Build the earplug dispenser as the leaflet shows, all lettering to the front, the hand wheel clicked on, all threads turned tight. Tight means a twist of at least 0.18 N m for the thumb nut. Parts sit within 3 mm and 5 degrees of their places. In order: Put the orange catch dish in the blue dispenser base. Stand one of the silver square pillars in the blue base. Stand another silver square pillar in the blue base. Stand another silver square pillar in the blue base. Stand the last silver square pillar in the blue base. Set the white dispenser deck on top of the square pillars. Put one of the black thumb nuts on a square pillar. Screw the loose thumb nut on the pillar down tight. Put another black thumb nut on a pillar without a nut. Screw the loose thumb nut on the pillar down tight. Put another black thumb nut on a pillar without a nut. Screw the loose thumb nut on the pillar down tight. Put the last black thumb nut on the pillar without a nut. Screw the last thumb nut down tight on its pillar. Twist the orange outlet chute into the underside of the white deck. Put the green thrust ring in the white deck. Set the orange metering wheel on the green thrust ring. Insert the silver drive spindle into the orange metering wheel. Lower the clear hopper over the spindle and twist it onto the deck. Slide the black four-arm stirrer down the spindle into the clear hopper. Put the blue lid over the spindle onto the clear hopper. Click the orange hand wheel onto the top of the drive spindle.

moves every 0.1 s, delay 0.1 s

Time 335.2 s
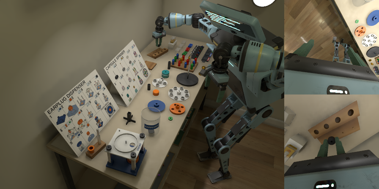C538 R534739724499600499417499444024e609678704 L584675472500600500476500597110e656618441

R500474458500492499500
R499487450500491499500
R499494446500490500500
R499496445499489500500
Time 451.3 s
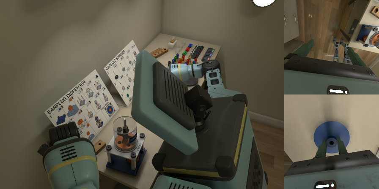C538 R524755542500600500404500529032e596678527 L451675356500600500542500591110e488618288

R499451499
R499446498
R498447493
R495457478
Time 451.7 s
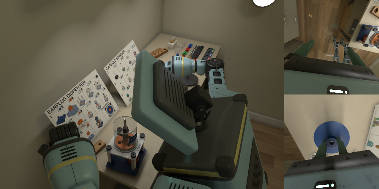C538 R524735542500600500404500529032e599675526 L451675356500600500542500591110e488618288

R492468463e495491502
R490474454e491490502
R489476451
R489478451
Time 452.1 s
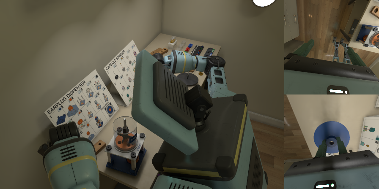C538 R521720528500600501404500529032e598672527 L451675356500600500542500591110e488617288

R489478451
R489477451
R489477451
R489477452e472483499
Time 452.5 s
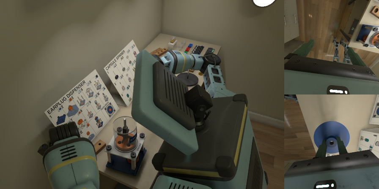C538 R517710506500600500404500529032e590668527 L451675356500600500542500591110e488617288

R489477451500500500500e467480497
R489477451e466478495
R489478451
R489477451
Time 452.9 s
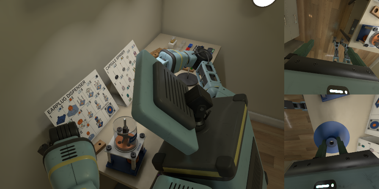C538 R512699483500600501404500530032e572657525 L451676356500600500542500591110e488618288

R489477451
R489477451499501500500
R489478451e462473478
R490480450
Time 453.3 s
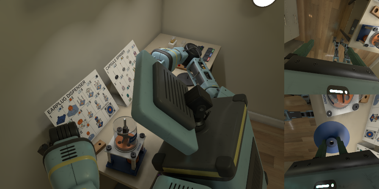C538 R508689461500600500405500530032e555647517 L451675356500600500542500591110e488618288

R490482450500500500500
R490484452
R490486457e471481471
R492490468e481484477
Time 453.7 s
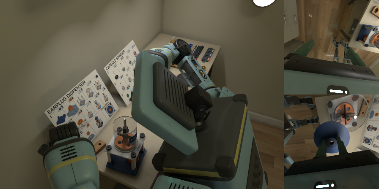C538 R504682443500600501405500530032e543640508 L451675356500600500542500591110e488617288

R496494479
R498497490
hold
hold
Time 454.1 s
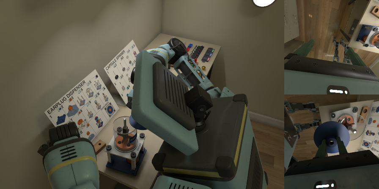C538 R502679432500600501405500530032e537635500 L451675356500600500542500591110e488617288

hold
R492500503
R482500506500500499500
R470500510499500498500
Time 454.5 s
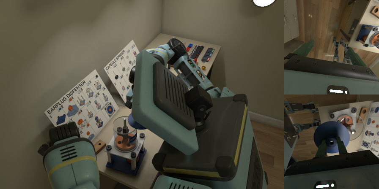C538 R498679434501600500405501530032e535636500 L451675356500600500542500591110e488617288

R462501513499500498500
R464502513
R472504510499500499500
R483509506
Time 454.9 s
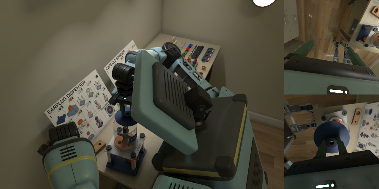C538 R485680438503600499405504530032e531639498 L451675356500600500542500591110e488617288

R493514502500500499500e497505500
R498517501e499503501
R500517500e499508504
R501516500499500500500e498508503
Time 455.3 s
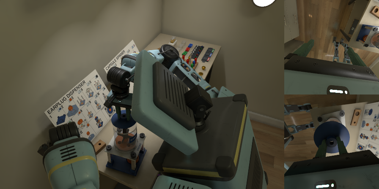C538 R482686439505600499405505530032e529642497 L451675356500600500542500591110e488618288

R501514500499500499500
R500509500
R500506500
R500503500
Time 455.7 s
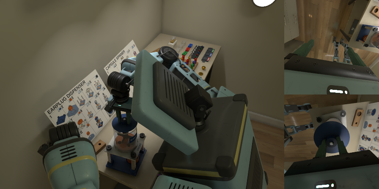C538 R482691439505600498405506530032e528645499 L451675356500600500542500591110e488617288

hold
R498501500
R497501501
hold
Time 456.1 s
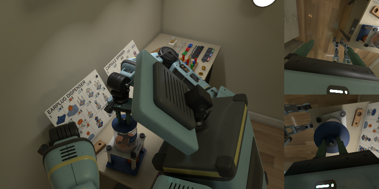C538 R481692439506600498405506530032e528645499 L451675356500600500542500591110e488617288

hold
R500500500501500502500
R500501499501500503500
R500501499501500503500
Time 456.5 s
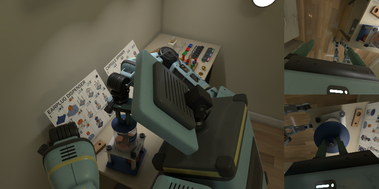C538 R481692439503600499405504530032e528645499 L451675356500600500542500591110e488617288

R500502500501500503500
hold
hold
hold
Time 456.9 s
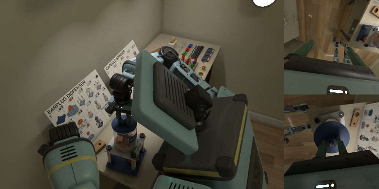C538 R481693439501600500405501530032e529645499 L451675356500600500542500591110e488617288

R501501500
R501503500
R501505500
R501504500
R500500500
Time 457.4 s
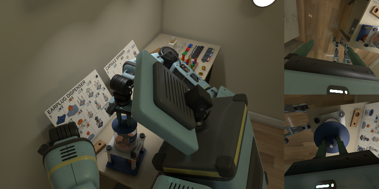C538 R482694439500600500405500530032e529646500 L451675356500600500542500591110e488617288

hold
hold
hold
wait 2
R500500500500500500514
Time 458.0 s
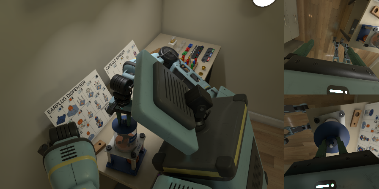C538 R482694439501600500405501530032e529646500 L451675356500600500542500591110e488617288

hold
hold
hold
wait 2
R500489500
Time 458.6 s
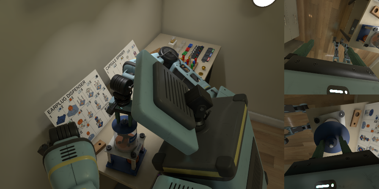C538 R482694439501600500405501530046e529646500 L451675356500600500542500591110e488617288

R500477501500500500505
R502466506
R505464515500499500514
R510480531
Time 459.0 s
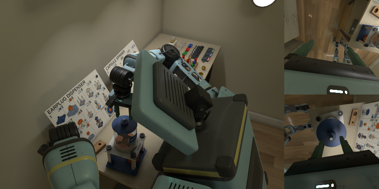C538 R483681442501600500405501530065e532641500 L451675356500600500542500591110e488617288

R515500544500498500503
R517513550500498500500e533514531
R516517549501498500500e534514528
R516519548501498500500e534518526
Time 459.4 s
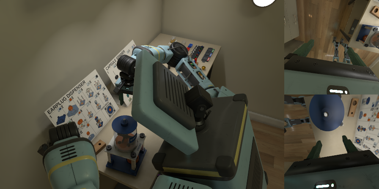C538 R489684462500600500404500527068e545646512 L451675356500600500542500591110e488617288

R516519548500498500500e534519523
R515519548500498500500
R515519548500498500500
R516520548500498499500
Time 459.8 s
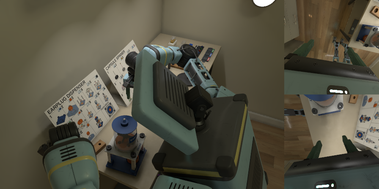C538 R494691481500600500403500525068e556652520 L451675356500600500542500591110e488617288

R516519548501498499500
R516519547501498500500
R516519547500498500500e533512507
R516520548500498500500
